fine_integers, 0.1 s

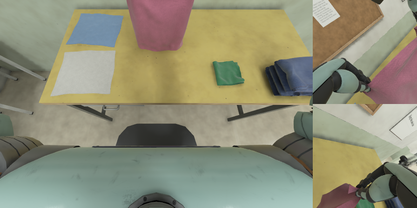R 629 -137 1125, -1 0 -100, 53 -85 0, 0, tips 14 35 104, 19 44 106, 3 36 102. L 630 107 1125, 15 -27 -95, -93 29 -23, 0, tips 8 -41 104, 19 -40 105, 3 -46 107. Base. Head 0 63. Camera 127 1 1325, 32 0 -95, 0 -100 0
62859,-13651,112540,30192,8625,-105,0,1421,3540,10443,1902,4443,10622,325,3598,10242,62957,10652,112500,17857,-24915,4850,0,849,-4111,10369,1853,-3972,10471,289,-4579,10663,0,0,0,-10,11004

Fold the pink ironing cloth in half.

65151,-13970,112192,30164,8617,-20,25,1739,6820,8431,1459,1857,9194,421,3117,9838,65214,10622,112134,17912,-24928,4899,0,1864,-7502,8317,1411,-1770,9169,443,-2996,9791,-11,-7,-4,-18,10986
